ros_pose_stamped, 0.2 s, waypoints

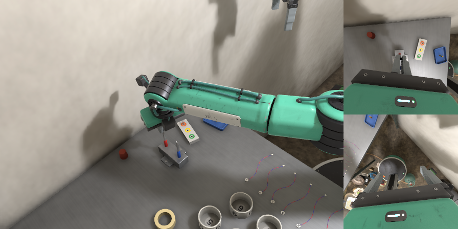R 435 -249 299, 0 0 -100, 0 -100 0, 110. L 826 -25 123, 11 -28 -95, -92 -38 0, 5. Camera 764 568 818, 3 -68 -73, -99 7 -11
right_pose: {position: {x: 0.4354, y: -0.2492, z: 0.2991}, orientation: {x: -1.000, y: 0.000, z: 0.001, w: 0.001}}
right_gripper: {position: 0.1100}
left_pose: {position: {x: 0.8259, y: -0.0249, z: 0.1234}, orientation: {x: 0.821, y: -0.550, z: 0.126, w: 0.086}}
left_gripper: {position: 0.0055}

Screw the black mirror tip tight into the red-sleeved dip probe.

right_pose: {position: {x: 0.4355, y: -0.2490, z: 0.2991}, orientation: {x: -1.000, y: -0.001, z: 0.000, w: 0.000}}
left_pose: {position: {x: 0.8258, y: -0.0251, z: 0.1242}, orientation: {x: 0.809, y: -0.568, z: 0.125, w: 0.085}}
left_gripper: {position: 0.0000}
